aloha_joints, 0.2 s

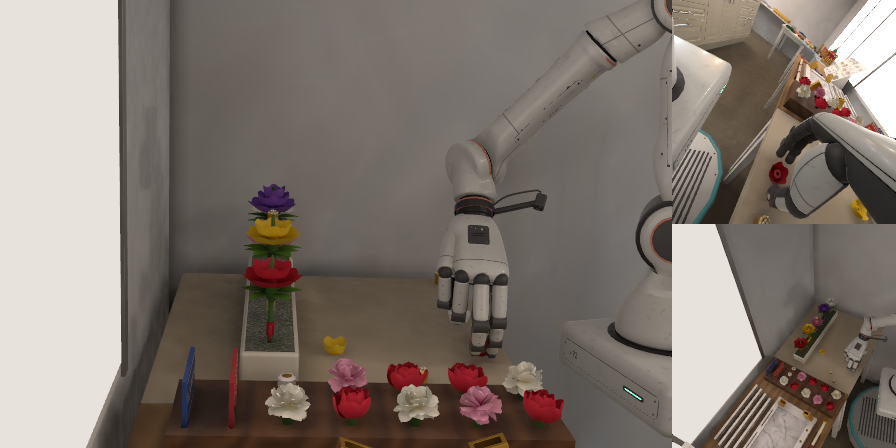R joints 40 -1 140 21 72 -154, 346 -79 31, 0 0 -100, 38 93 0, 51, tips 21 30 177, 34 103 178, 9 102 178, -14 58 94, -30 55 85. Torso joints 430. Base. Camera 1030 1157 553, -32 -92 -24, -95 31 5
[0.692, -0.025, 2.447, 0.367, 1.258, -2.695, 0.37, 0.021, 0.030, 0.177, 0.034, 0.103, 0.178, 0.009, 0.102, 0.178, -0.014, 0.058, 0.094, -0.030, 0.055, 0.085, 0.430, 0.000, 0.000, 0.000]

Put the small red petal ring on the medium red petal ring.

[0.692, -0.027, 2.448, 0.368, 1.258, -2.696, 0.36, 0.021, 0.032, 0.177, 0.034, 0.102, 0.178, 0.009, 0.101, 0.178, -0.014, 0.058, 0.094, -0.030, 0.055, 0.084, 0.430, 0.000, 0.000, 0.000]
